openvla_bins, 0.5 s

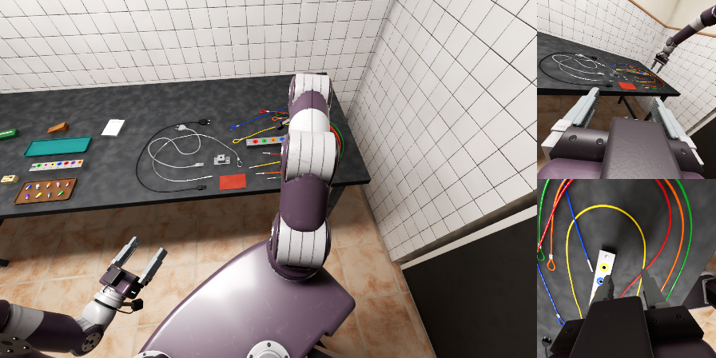R 133 -178 957, 10 39 92, 55 75 -37, 50. L -344 196 650, 38 -74 56, 91 20 -36, 94. Camera 814, 0 -54 -84

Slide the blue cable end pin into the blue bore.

109 94 173 150 146 66 134 128 128 128 128 128 128 255
